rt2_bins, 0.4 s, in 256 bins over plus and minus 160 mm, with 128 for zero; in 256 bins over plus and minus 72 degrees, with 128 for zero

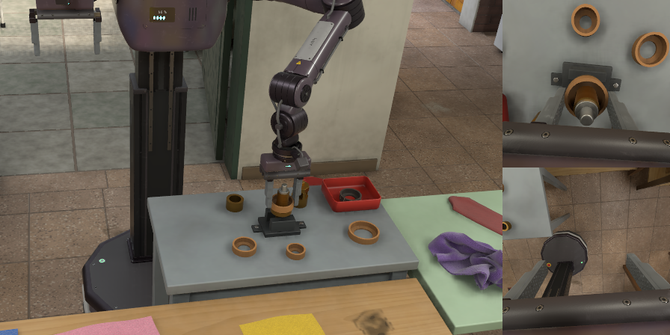R 448 -284 439, 0 0 -100, 0 -100 0, 110. L 557 193 79, 9 0 -100, 0 -100 0, 56. Base. Camera 1930 -336 1094, -80 26 -53, 26 96 8

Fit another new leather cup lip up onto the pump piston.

0 128 128 128 128 128 128 0 127 127 124 128 128 128 138 128 128 128
